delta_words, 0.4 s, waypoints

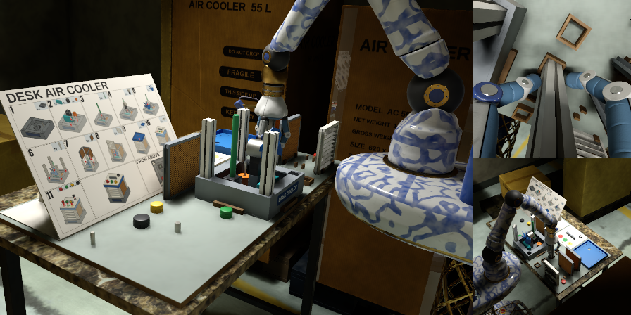R 111 346 1139, 0 100 0, 51 0 86, 32, tips 0 -23 147, 23 13 147, -19 11 147. Base. Camera 437, 2 32 95, 100 -6 0

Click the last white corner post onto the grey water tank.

R right 0 close 21t500508498i491495498m509495497
